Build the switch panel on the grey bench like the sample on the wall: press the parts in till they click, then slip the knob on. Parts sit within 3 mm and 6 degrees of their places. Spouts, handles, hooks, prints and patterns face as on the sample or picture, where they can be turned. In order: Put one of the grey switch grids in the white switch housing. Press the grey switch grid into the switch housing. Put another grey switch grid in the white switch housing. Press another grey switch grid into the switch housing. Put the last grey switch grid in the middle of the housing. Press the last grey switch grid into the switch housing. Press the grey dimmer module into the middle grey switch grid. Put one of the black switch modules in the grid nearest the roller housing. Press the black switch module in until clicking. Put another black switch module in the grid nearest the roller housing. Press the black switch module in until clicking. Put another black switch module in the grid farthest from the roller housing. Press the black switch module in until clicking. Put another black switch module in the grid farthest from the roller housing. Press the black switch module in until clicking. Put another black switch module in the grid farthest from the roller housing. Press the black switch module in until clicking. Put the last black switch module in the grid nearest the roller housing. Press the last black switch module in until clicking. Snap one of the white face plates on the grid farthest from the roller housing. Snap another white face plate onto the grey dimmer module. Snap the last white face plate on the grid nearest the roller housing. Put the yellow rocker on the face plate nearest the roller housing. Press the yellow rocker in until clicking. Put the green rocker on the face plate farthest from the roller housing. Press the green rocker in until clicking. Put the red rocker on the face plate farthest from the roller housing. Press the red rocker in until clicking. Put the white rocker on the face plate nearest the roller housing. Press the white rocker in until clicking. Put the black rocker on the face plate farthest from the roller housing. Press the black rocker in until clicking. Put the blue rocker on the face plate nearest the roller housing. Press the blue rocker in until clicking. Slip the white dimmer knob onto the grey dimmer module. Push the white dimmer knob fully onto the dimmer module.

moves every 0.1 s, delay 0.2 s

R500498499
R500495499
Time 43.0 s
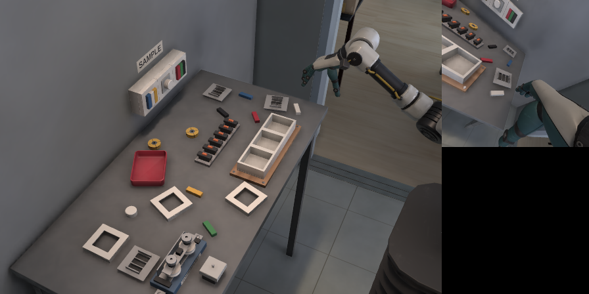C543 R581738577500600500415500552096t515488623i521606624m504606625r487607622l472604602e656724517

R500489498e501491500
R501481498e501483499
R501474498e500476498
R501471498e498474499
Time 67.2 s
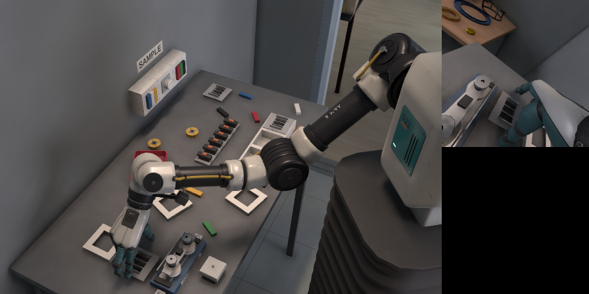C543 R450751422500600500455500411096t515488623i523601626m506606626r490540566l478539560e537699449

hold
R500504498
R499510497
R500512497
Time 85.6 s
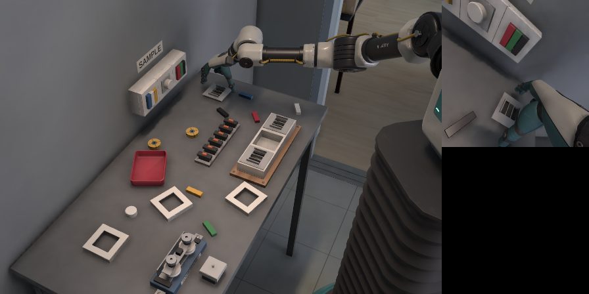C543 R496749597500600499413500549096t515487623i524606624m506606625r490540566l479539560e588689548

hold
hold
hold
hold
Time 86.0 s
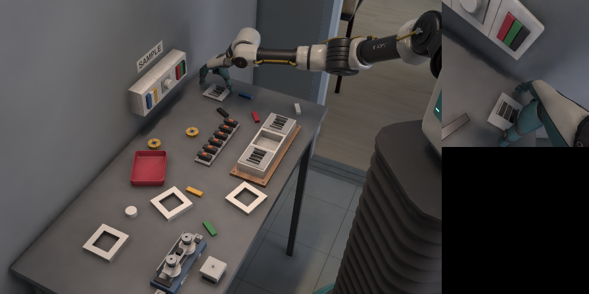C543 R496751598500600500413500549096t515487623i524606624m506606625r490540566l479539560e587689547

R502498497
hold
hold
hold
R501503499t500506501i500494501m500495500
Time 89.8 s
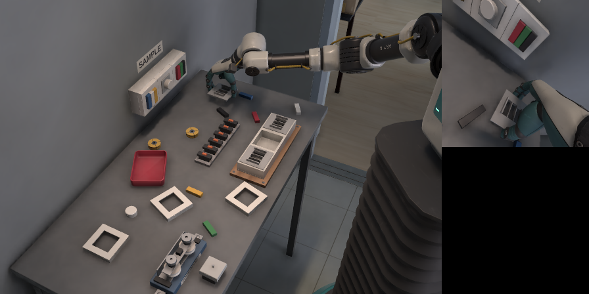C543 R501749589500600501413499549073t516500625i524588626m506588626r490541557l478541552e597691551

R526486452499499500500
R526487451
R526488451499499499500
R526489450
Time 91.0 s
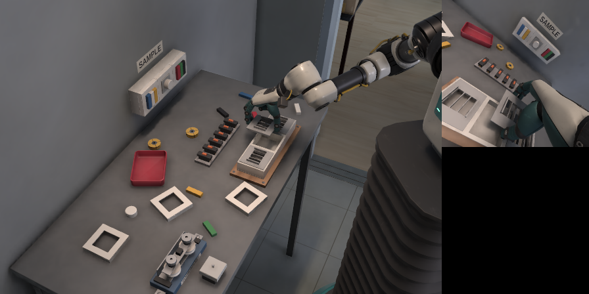C543 R532739531500600500411500546073t516500625i524588626m506588626r490542556l478541551e628692554

R502506494
hold
hold
hold
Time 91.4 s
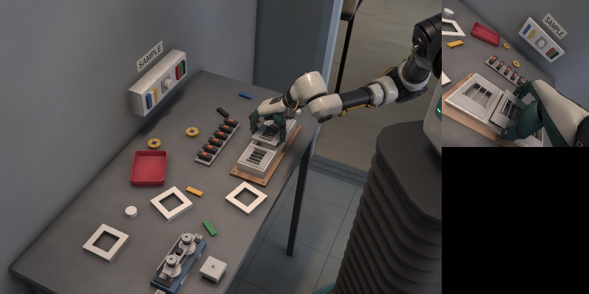C543 R535742525500600500411500545073t516500625i524588626m506588626r490542556l478541551e633706539

hold
hold
hold
R498499499
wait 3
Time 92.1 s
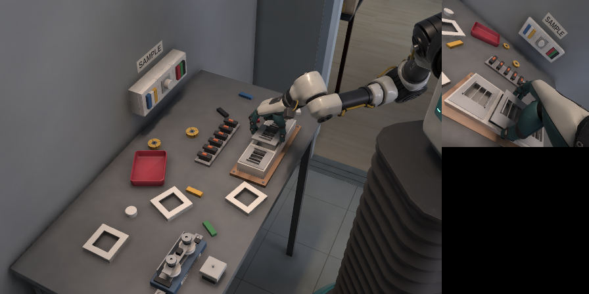C543 R535742525500600500411500545073t516500625i524588626m506588626r490542556l478541551e633706539

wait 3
R500502498502499499500
R500505497503498499500
R500508497503498499500
R500508498
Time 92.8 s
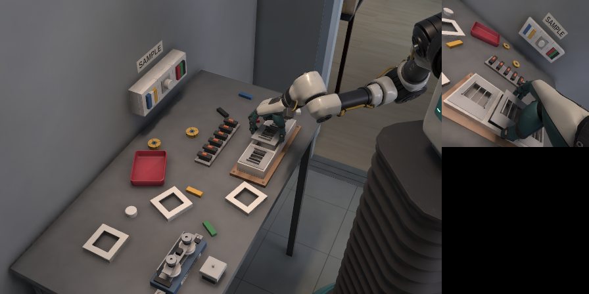C543 R535743526501600501411500545073t516500625i524588626m506588626r490542556l478541551e633707538

R500505499
hold
hold
R500500499t499512501i499495500m501492499r500501499
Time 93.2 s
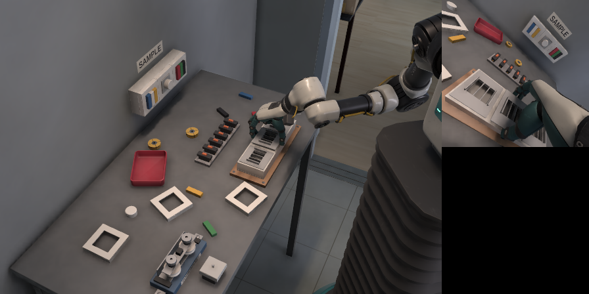C543 R535746525501600503410500543073t516500625i524588626m506588626r490542556l478541551e633709534

hold
Rt499506500i500498500m500496499
R499499499t501500500i500501500m499500500r500499500
Rt501498500i500503500m499502500
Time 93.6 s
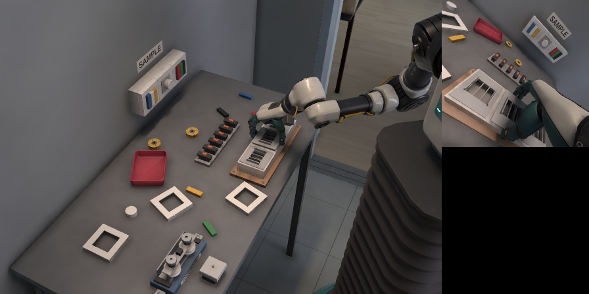C543 R535746525501600503410500543073t515500625i524588626m507587625r490543556l478541551e633709534

R499498499t500496500i500505500m500504500
R501496499499500500500t500495500i500507500m500511500r500499502l500499501
R502491498498501501500i500508500r500499503l500499504
R503490498497502502500t500501500m500506500r500499507l500499503
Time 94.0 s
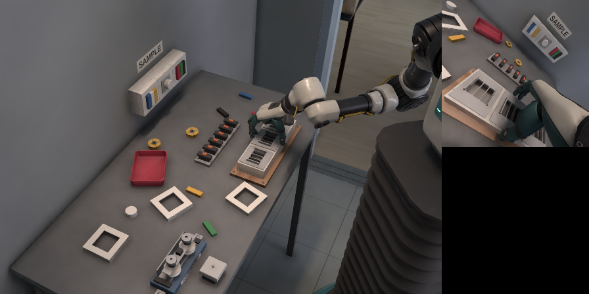C543 R535746525501600503410500543081t515496625i524592626m506591625r490541556l478541551e633709534

Rl501499505
Rt499501500l501499504
Rr500500502l501499504
Rr500500502l500500502
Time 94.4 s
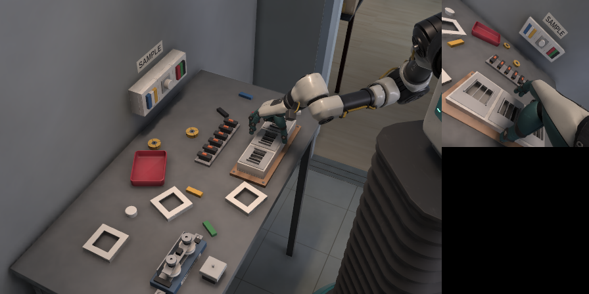C543 R536743525499600500411500545089t515495625i524599626m506599626r490540563l479540556e634706538

Rt500505500i500495500m500495500r500500502
Rt500511500i500489500m500488500l500500501
Ri500489500r500500501
Rt500509500i500490500m501488500
Rt500509500i500497500m501495500
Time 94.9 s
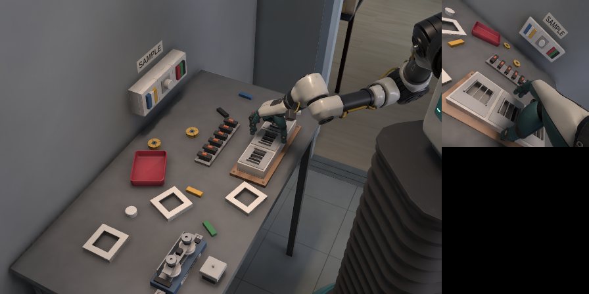C543 R536743525500600500411500545078t515500625i524593626m506593626r490540565l479539559e634706538

Rt500502500i500496500m500495500
Rt500502500i500496500
Rt500502500
hold
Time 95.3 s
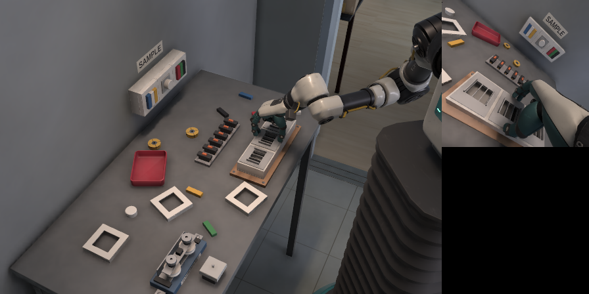C543 R536743525500600500411500545059t515510625i524585626m507583626r490540566l479539560e634706538

Rt500500499m500498500
Rt500504499i500496499m500496499r500500499l500500499
Rt500501500i500499500m500499500r499500500
Ri500501500m500501500l501500500
Rr500500501l500500501
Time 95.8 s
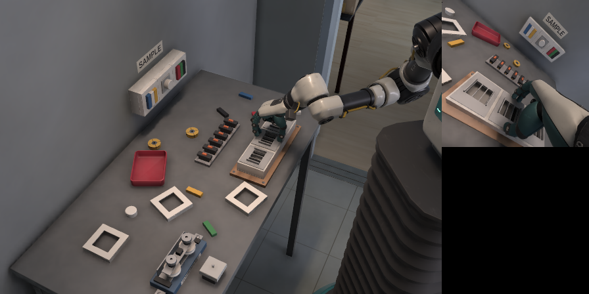C543 R536743525500600500411500545051t515513624i524579625m506579625r490540565l479539559e634706538

hold
R500500498
hold
hold
R499501499
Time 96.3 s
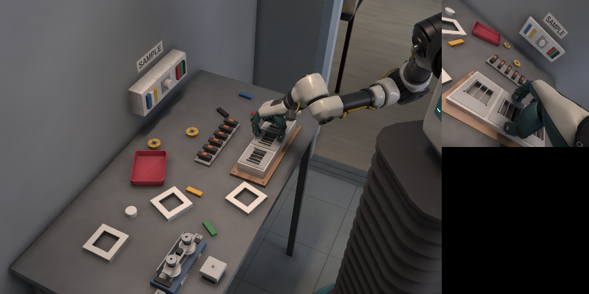C543 R536743525500600500411500545053t515513625i524581626m506580625r490540566l478539560e634706538

R500506499
R501510500
R502513500
R503517501
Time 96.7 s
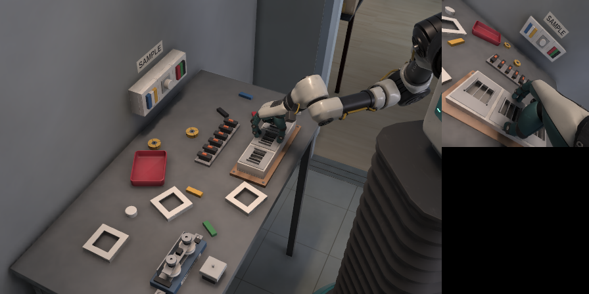C543 R535744525499600500411499545053t515512625i524581625m506580625r490540566l478539560e635707537

R503517501
Rm501501500
hold
hold
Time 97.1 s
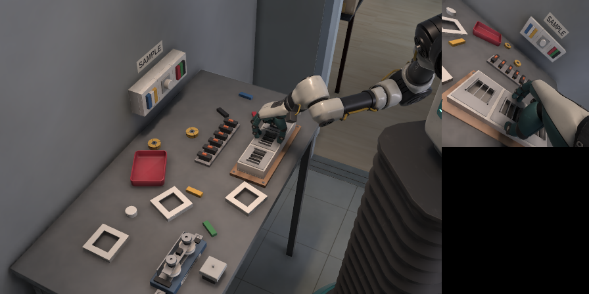C543 R536745525499600500410499544053t514513624i524581625m506581625r490540566l478539560e635707537

Rt502500500m500501501
R503511501t502492500i500508500m500509501
R503501501t502491501i500510500m500511501
R498492496501502499500t502489501i500511500m500512501
R490485485501504500500t500496500i500508500m500510501
